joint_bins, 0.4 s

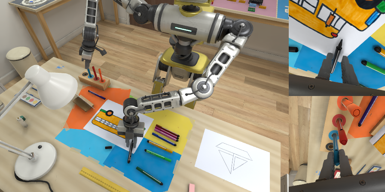R joints 21 115 -52 128 -109 53 -83, 272 -488 130, 14 -26 -96, 89 46 0, 12. L joints 63 -9 -77 48 42 -80 77, 549 -47 28, 29 10 -95, -33 94 0, 21. Torso joints 379. Base. Camera 840 168 777, -59 -29 -75, -44 90 -1

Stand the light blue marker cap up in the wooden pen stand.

127 125 126 127 124 127 131 0 126 126 127 123 127 132 127 49 128 128 128 128
